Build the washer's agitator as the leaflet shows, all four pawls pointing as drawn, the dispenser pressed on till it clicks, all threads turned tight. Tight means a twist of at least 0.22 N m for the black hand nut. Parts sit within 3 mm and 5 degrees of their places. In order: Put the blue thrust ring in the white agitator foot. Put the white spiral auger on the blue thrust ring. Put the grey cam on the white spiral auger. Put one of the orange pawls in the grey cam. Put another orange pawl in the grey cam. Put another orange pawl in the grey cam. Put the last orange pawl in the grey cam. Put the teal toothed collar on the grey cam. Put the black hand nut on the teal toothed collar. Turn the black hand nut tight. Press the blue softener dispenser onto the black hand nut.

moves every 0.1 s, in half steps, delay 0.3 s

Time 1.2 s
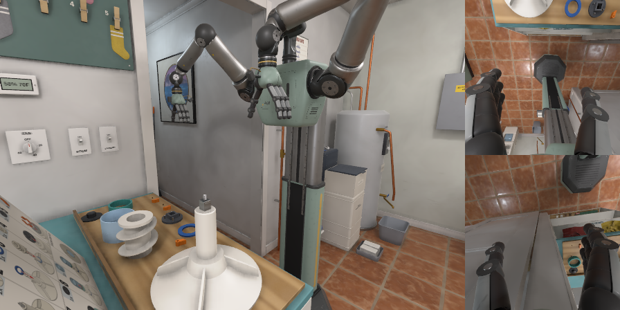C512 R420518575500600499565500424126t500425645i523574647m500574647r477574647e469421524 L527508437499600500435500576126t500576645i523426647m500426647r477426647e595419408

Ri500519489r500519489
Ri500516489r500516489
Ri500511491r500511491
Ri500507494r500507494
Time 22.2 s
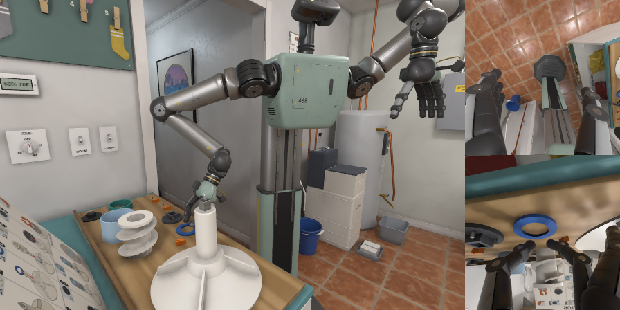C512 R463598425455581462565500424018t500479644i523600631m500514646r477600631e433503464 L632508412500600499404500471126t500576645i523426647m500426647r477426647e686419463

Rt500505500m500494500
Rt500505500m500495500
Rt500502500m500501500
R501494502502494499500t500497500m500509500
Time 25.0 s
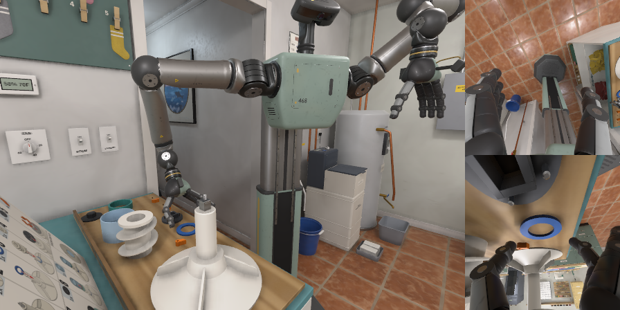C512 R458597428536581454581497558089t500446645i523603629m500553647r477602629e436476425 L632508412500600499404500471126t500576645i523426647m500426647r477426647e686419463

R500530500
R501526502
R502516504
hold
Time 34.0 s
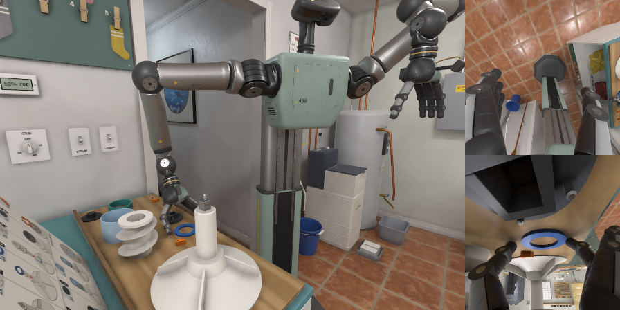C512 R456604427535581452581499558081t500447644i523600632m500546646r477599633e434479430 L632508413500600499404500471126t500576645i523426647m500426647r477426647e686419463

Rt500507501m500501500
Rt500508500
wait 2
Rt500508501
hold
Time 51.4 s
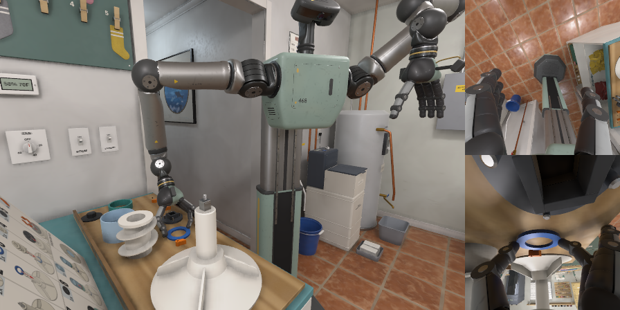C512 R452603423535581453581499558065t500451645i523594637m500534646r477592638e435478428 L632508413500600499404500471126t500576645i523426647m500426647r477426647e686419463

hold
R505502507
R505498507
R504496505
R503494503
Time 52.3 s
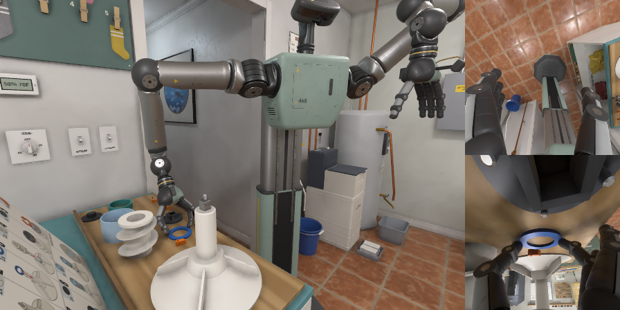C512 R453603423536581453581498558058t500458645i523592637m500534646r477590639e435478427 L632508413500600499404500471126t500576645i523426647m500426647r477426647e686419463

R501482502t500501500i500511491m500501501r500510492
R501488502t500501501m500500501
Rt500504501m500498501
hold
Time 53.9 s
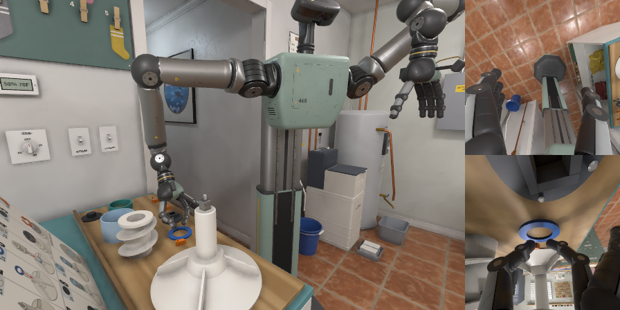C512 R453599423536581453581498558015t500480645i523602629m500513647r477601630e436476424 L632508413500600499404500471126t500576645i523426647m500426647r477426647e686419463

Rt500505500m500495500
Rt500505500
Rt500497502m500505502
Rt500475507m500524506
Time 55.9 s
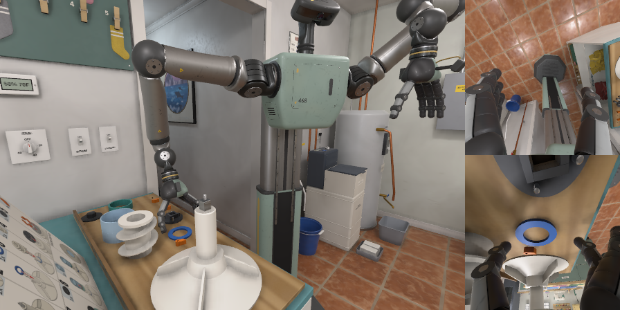C512 R455598424526591469579499562103t500438646i523602629m500559647r477601630e444468411 L632508412500600499404500471126t500576645i523426647m500426647r477426647e686419463

R517498504525492522500t500508499m500489491
R514498503519492518500t500508499m500489487
R512498502513494514500t500509498m500490488
R505498502508498508500t500509494m500491492
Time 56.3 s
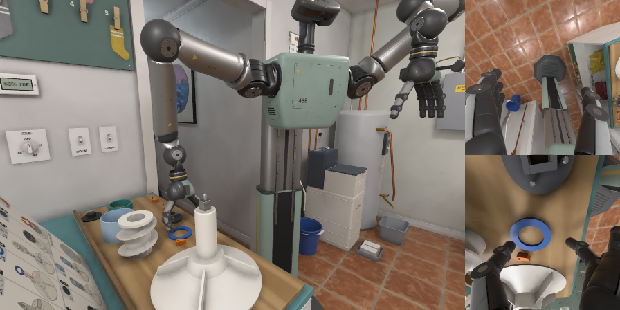C512 R458598425510599488575500566082t500445646i523602629m500545646r477601630e457462398 L632508413500600499404500471126t500576645i523426647m500426647r477426647e686419463

Rt500510491m500490496
R500498504t500509488m500494499
Rt500509489m500495500
Rt500509492m500495500
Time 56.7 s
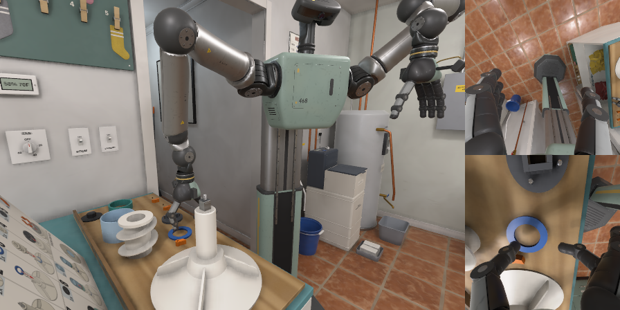C512 R460598425500600499572500570058t500455643i523602629m500530632r477601630e466460390 L632508412500600499404500471126t500576645i523426647m500426647r477426647e686419463

Rt500508496
Rt500507499
Rt500506501
Rt500503501
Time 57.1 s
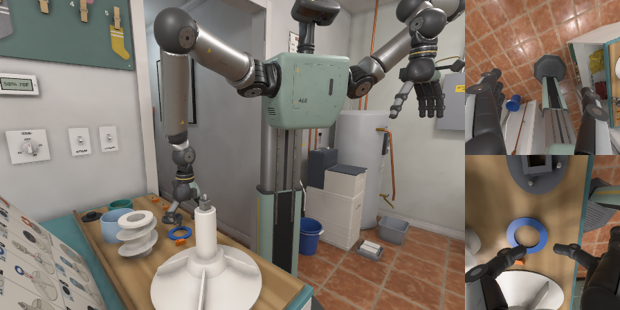C512 R460598425500600500572500569038t500468630i523602629m500523631r477601630e466460390 L632508413500600499404500471126t500576645i523426647m500426647r477426647e686419463

R501498502t500503499i500498502m500496498r500499500
Rt500501500i500501500m500500501r500501499
Rm500499500
Rt500503499i500498501m500497499r500502498
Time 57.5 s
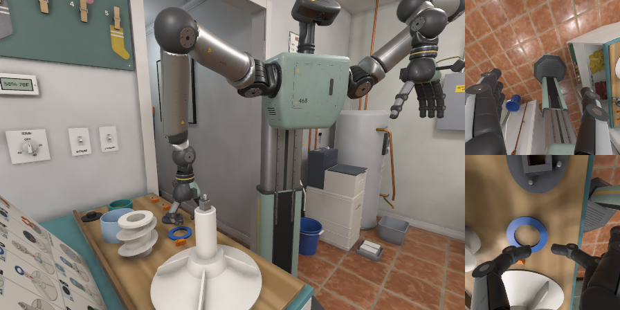C512 R460598425500600500572500569028t500474629i523602629m500520630r477601630e466460390 L632508412500600499404500471126t500576645i523426647m500426647r477426647e686419463

Rt500503500i500499500m500501500r500504497
Ri500501499
Ri500502499r500503497
Rr500501499
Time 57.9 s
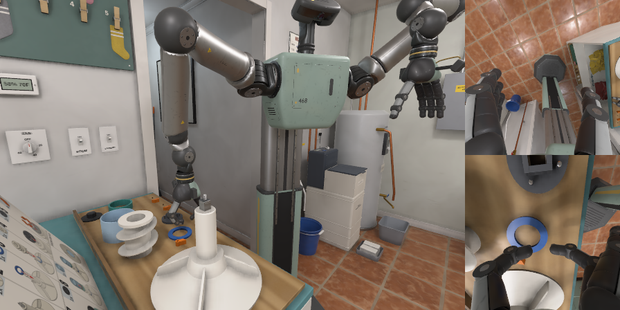C512 R460598425500600500572500569024t500476628i523601630m500518630r477600632e466460390 L632508413500600499404500471126t500576645i523426647m500426647r477426647e686419463

hold
hold
hold
hold
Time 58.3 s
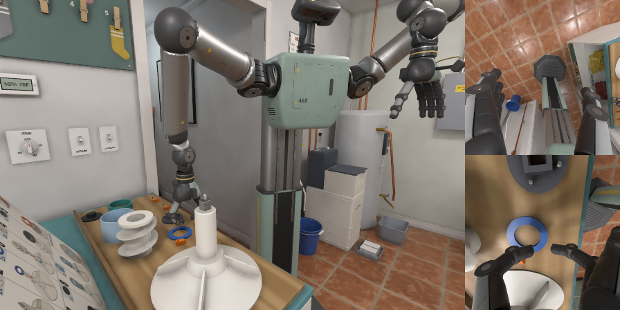C512 R460598425500600500572500569024t500478629i523603629m500520630r477603629e466460390 L632508413500600499404500471126t500576645i523426647m500426647r477426647e686419463

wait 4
R502512506
R503526507
R501528508
R500522506
R500518504
R502516504
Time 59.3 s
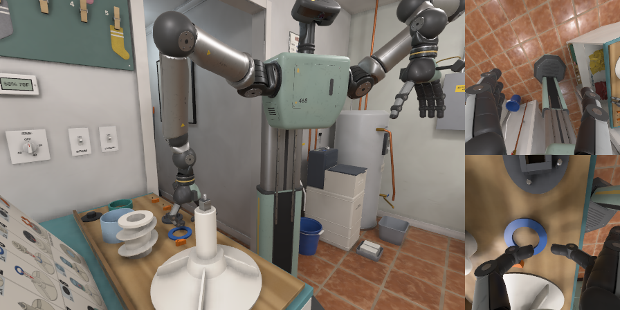C512 R460601425500600500572500570024t500478629i523603629m500520630r477603629e465462391 L632508413500600499404500471126t500576645i523426647m500426647r477426647e686419463

R503514503
R503512501
R501506502
hold
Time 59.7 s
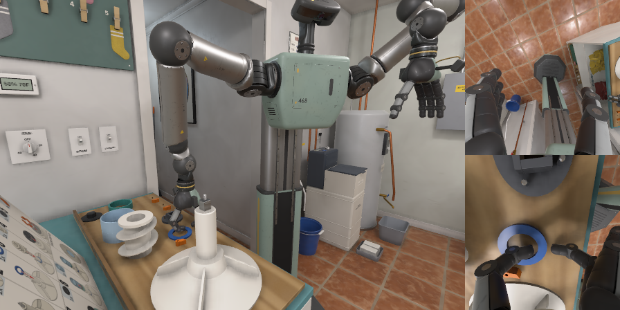C512 R460606426500600500572500570024t500478629i523603629m500520630r477603629e463467391 L632508413500600499404500471126t500576645i523426647m500426647r477426647e686419463

hold
R501498502t500500501
R501496502m500501501
hold
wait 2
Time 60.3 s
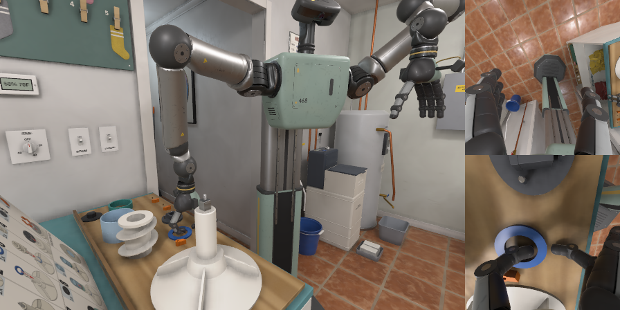C512 R460607426500600500572500570024t500478629i523603629m500520630r477603629e462468392 L632508413500600499404500471126t500576645i523426647m500426647r477426647e686419463

R502500504
R502502504t500502500m500498500
Rt500505500m500495500
hold
Rm500495500
Rt500503500m500495500
Rt500503500m500495500
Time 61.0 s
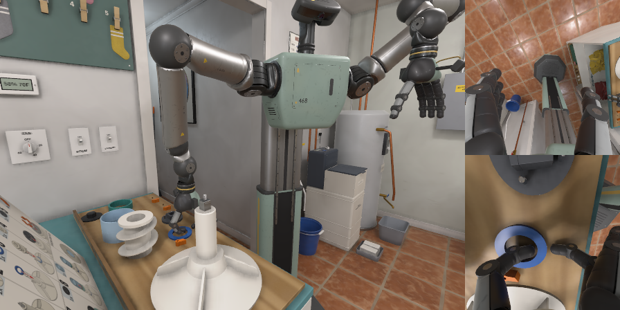C512 R460607426500600499572500570021t500480629i523603629m500519630r477603629e462468392 L632508413500600499404500471126t500576645i523426647m500426647r477426647e686419463

R502502504t500503500m500495500
Rt500504500m500495500
Rt500504500m500495500
Rt500504500m500495500
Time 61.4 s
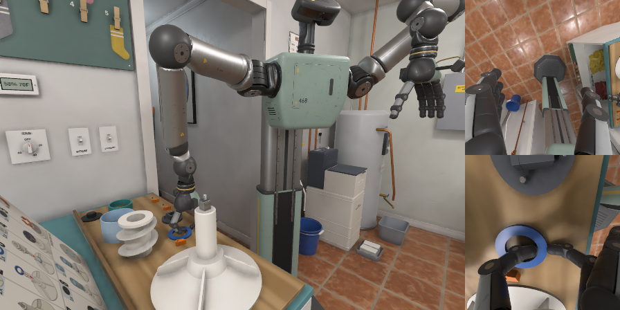C512 R460607426500600499572500570013t500482629i523603629m500513630r477603629e462468392 L632508413500600499404500471126t500576645i523426647m500426647r477426647e686419463

Rt500500499m500499499
Rt500502499i500498502m500496498r500496503
Rt500502498i500494505m500496497r500494505
Rt500503499i500492506m500495498r500494505
Ri500493505r500494505
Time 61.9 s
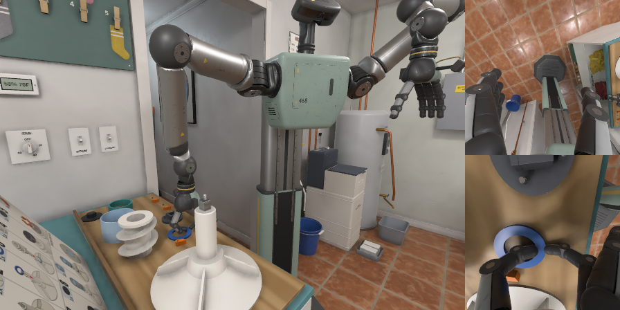C512 R460607426500600499572500570008t500484629i523602629m500510630r477602629e462468392 L632508413500600499404500471126t500576645i523426647m500426647r477426647e686419463

Ri500494505r500494505
Ri500493504r500493505
hold
hold
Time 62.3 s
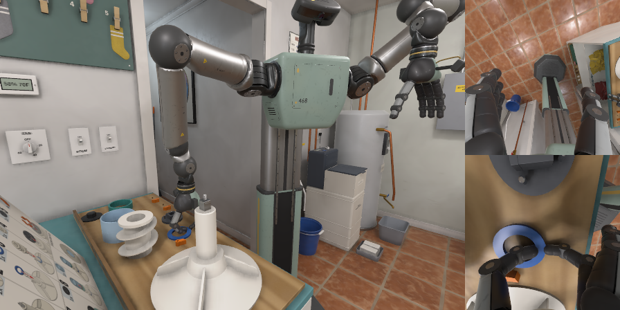C512 R460607426500600499572500570007t500484628i523594636m500510630r477595635e462468392 L632508413500600499404500471126t500576645i523426647m500426647r477426647e686419463

R501496502t500503499i500494503r500497502
R501492502i500496503r500496502
R501488502
R502484504
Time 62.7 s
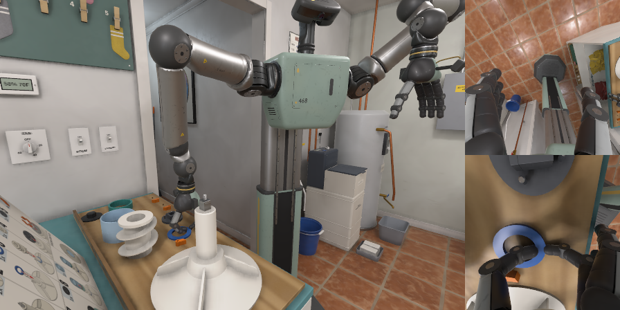C512 R460607426500600500572500570007t500484628i523587640m500509630r477589640e462468392 L632508413500600499404500471126t500576645i523426647m500426647r477426647e686419463

R502480504t500504499i500498501m500495498r500497501
R501480502t500503499i500500499m500497499r500499501
R500480504t500502499i500503498m500498499r500502499
R499480507i500506497r500504498
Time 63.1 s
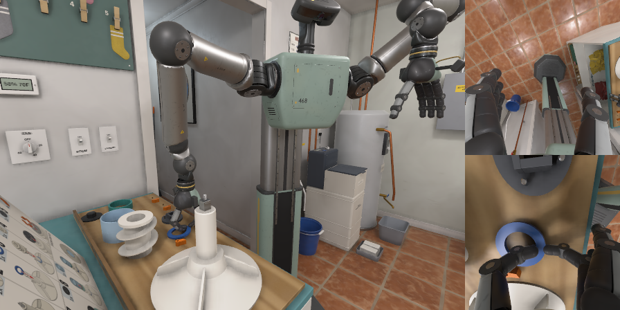C512 R460605426500600500572500569006t500485629i523584643m500509630r477585642e463466391 L632508412500600499404500471126t500576645i523426647m500426647r477426647e686419463

R496480510i500506497r500504497
R494480518t500503499m500497499r500504497
R491484525
R488488529
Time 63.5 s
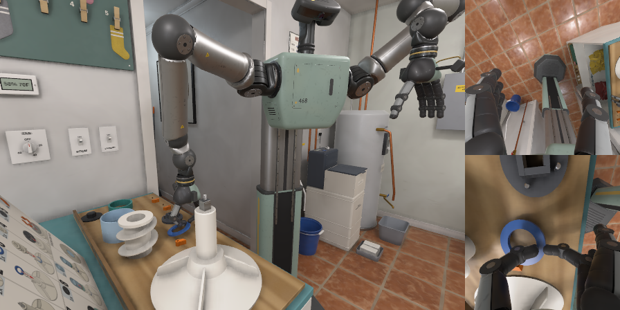C512 R460601427500600499572500569006t500485629i523587640m500508630r477587641e465463391 L632508413500600499404500471126t500576645i523426647m500426647r477426647e686419463

R487490527
R490494524i500501499r500501500
R495498515
R499498507
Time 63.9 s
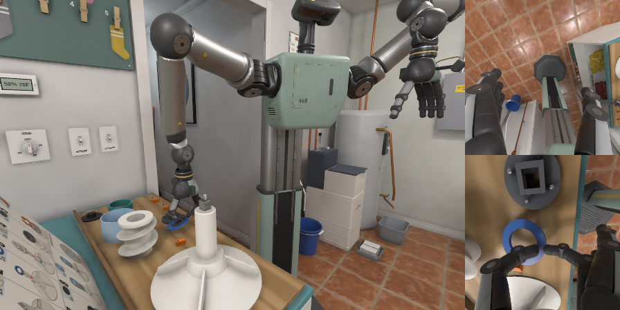C512 R457598431500600500572500569005t500485629i523589639m500508630r477590638e463462392 L632508413500600499404500471126t500576645i523426647m500426647r477426647e686419463

hold
hold
hold
hold
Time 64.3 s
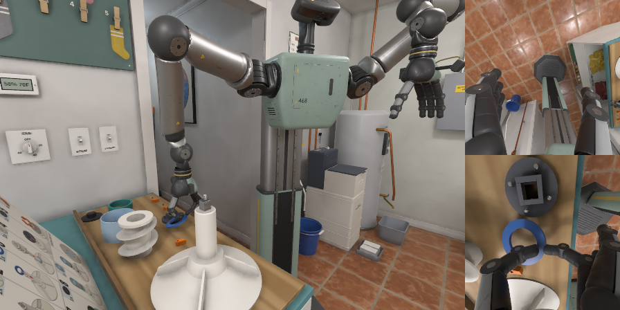C512 R456598434500600500572500569005t500485629i523590639m500508630r477591638e462462393 L632508413500600499404500471126t500576645i523426647m500426647r477426647e686419463

hold
R500496506501500508500
R500494511503500516500
R499494518501500523500
R492494527503500527500
R485498541502500530500e505526491
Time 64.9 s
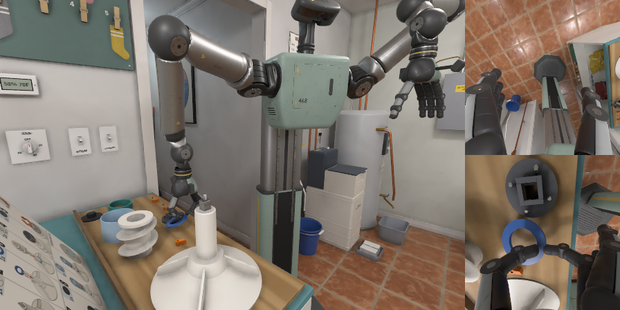C512 R456597434498600500572501569005t500485629i523590638m500508630r477591638e462462393 L632508413500600499404500471126t500576645i523426647m500426647r477426647e686419463

R480502550502500530500e490536502
R476506556501502523500e479540511
R476506551501500517500
R481506543
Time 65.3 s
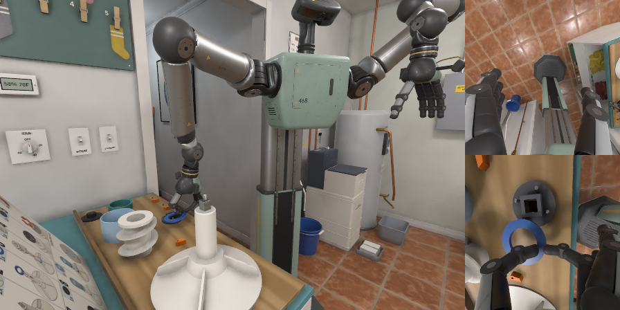C512 R454597439479598502570514570005t500485629i523590638m500508630r477591638e465466390 L632508412500600499404500471126t500576645i523426647m500426647r477426647e686419463

R487506527
R494510516
R499512507
R500508504
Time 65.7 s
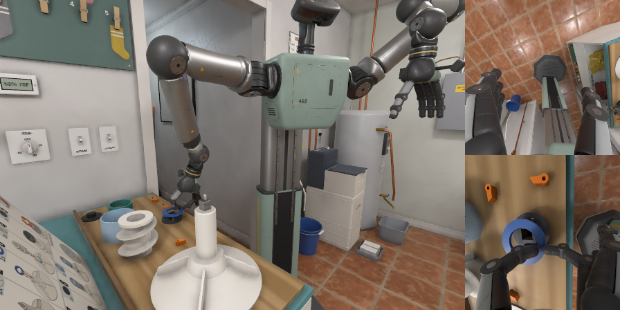C512 R449598450467594503568522570005t500485629i523590638m500508630r477591638e459474394 L632508413500600499404500471126t500576645i523426647m500426647r477426647e686419463

R501506502
hold
R502500504
Rt500503498m500498500
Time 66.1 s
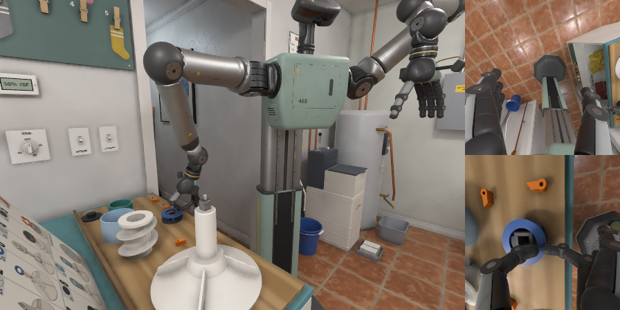C512 R448600451467594503568522570005t500485629i523590638m500508630r477591638e457476396 L632508412500600499404500471126t500576645i523426647m500426647r477426647e686419463

hold
hold
hold
hold
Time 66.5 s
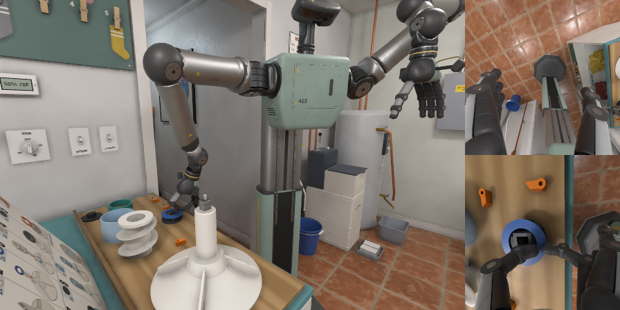C512 R448601451467594503568522570005t500485629i523590638m500509630r477591638e456476396 L632508413500600499404500471126t500576645i523426647m500426647r477426647e686419463

R501500502
Rt500502499
Rt500501500m500499500
Rt500499500m500501500
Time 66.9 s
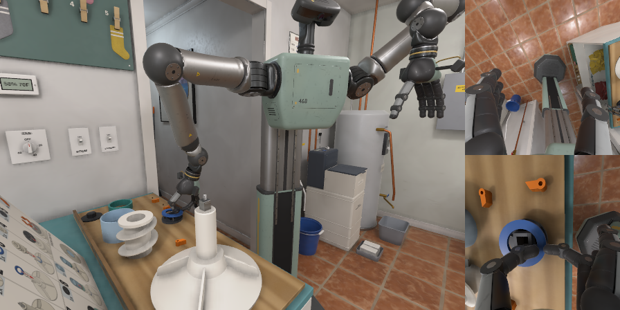C512 R448601451467594503568522570005t500486629i523590638m500509631r477591638e456476396 L632508413500600499404500471126t500576645i523426647m500426647r477426647e686419463

R501500502
Rt500498500
Rt500498500m500502500
Rt500496500m500504500
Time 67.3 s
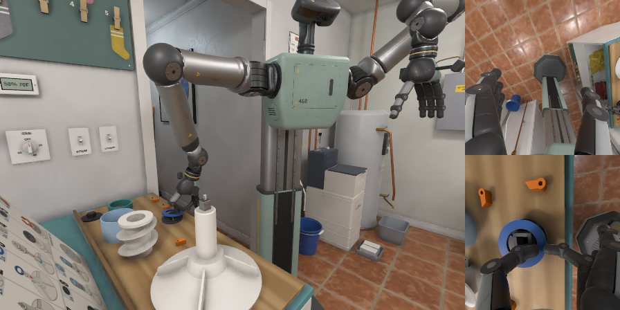C512 R448601451467594503568522570005t500486629i523590638m500509631r477591638e456476396 L632508413500600499404500471126t500576645i523426647m500426647r477426647e686419463

Ri500503498m500505500r500503498
Rt500499500i500507495m500504500r500507495
Ri500509493r500509493
Ri500508494r500508494
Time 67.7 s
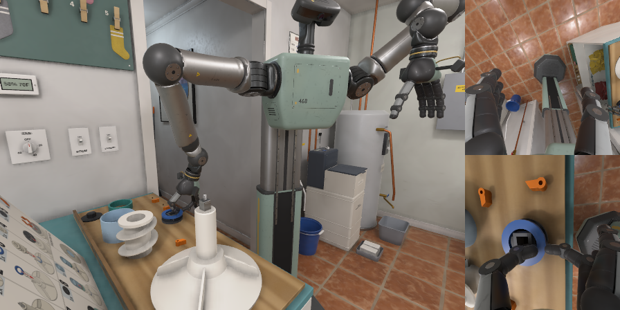C512 R448601451467594503568522570010t500483629i523590638m500511631r477591638e456476396 L632508413500600499404500471126t500576645i523426647m500426647r477426647e686419463

Ri500506496r500505495
R502496504i500504497r500503497
R501484502r500502498
R501474502
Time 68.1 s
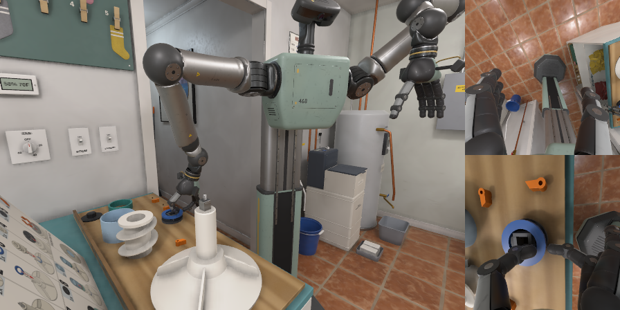C512 R448601451467594503568522570015t500482629i523598632m500515631r477599632e456476396 L632508413500600499404500471126t500576645i523426647m500426647r477426647e686419463

R498474501500502494500
R496480500499502487500
R490478498498504479500
R488474496497504471500
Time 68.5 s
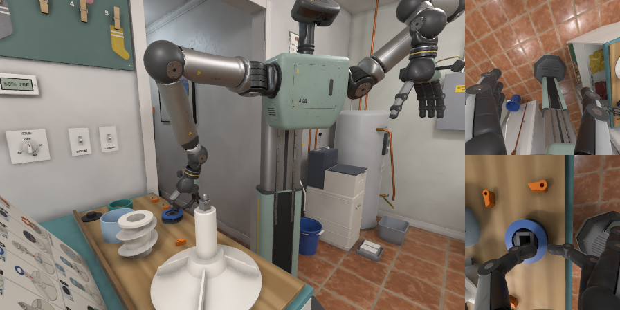C512 R447599451467594503568522570015t500482629i523602630m500515631r477602629e458475395 L632508413500600499404500471126t500576645i523426647m500426647r477426647e686419463

R487472495496504469500
R487474495497504471500
R491480495497504477500
R495484498497502484500
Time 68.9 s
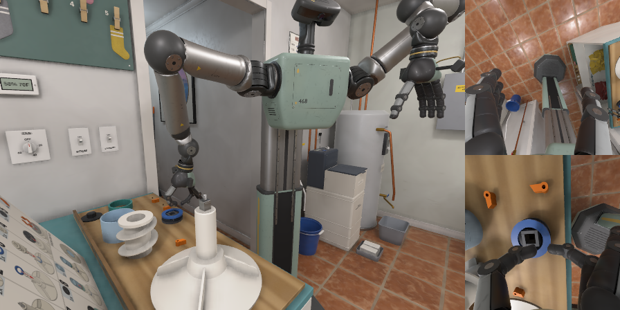C512 R446594450481598503573512567015t500482629i523602629m500515631r477602629e458469395 L632508413500600499404500471126t500576645i523426647m500426647r477426647e686419463

hold
R499496503498500496500
hold
hold
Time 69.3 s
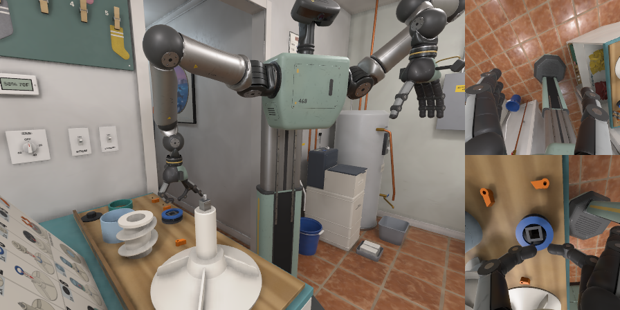C512 R444590449499600501576501565015t500482629i523602629m500515631r477602629e457466397 L632508413500600499404500471126t500576645i523426647m500426647r477426647e686419463

hold
Rt500494507m500507506
Rt500476516m500525515
Rt500458517m500540516
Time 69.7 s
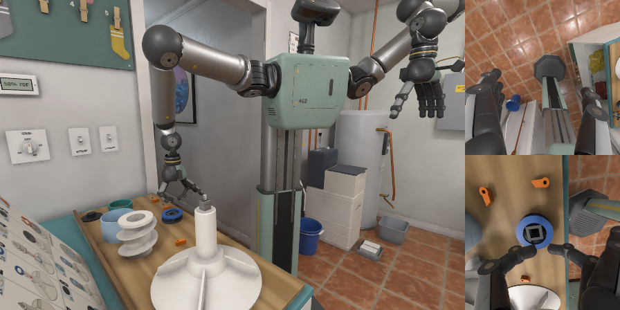C512 R444590448500600500576500565015t500482629i523602629m500515631r477602629e456466397 L632508413500600499404500471126t500576645i523426647m500426647r477426647e686419463

Rt500452510m500545509
Rt500463501m500533501
Rt500478497m500520498
Rm500509498
